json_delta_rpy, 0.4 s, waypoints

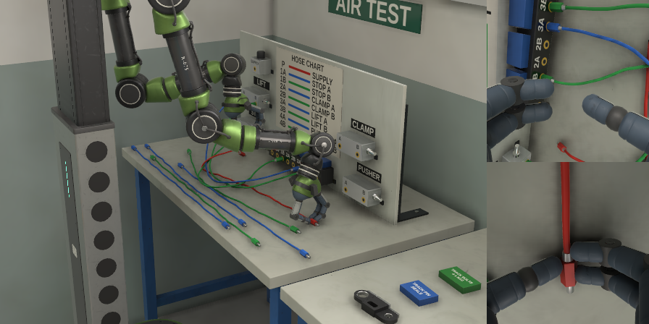R 429 -400 852, 15 -7 -99, 99 9 14, 7, tips 0 -13 129, 12 11 130, -12 12 131. L 447 -19 1022, 51 -15 -85, -86 -8 -51, 24, tips 0 21 129, 12 -20 130, -12 -20 131. Base. Camera -659 -2025 1776, 44 83 -35, 88 -47 -1

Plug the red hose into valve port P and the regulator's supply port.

{"right": {"position": {"x": 0.1, "y": -0.1, "z": 3.1}, "grip": 0.00, "thumb": {"thumb_x": 0.0, "thumb_y": 2.9, "thumb_z": -1.3}, "index": {"index_x": 0.0, "index_y": -1.3, "index_z": -0.6}, "middle": {"middle_x": 0.0, "middle_y": -3.6, "middle_z": -1.3}}, "left": {"position": {"x": 0.0, "y": 0.0, "z": -0.1}, "thumb": {"thumb_x": 0.0, "thumb_y": 0.3, "thumb_z": 0.1}, "index": {"index_x": 0.0, "index_y": 0.6, "index_z": -0.3}, "middle": {"middle_x": 0.0, "middle_y": 0.1, "middle_z": 0.1}}, "base": {"forward": -0.1, "left": 0.0, "turn_left": 0.0}}
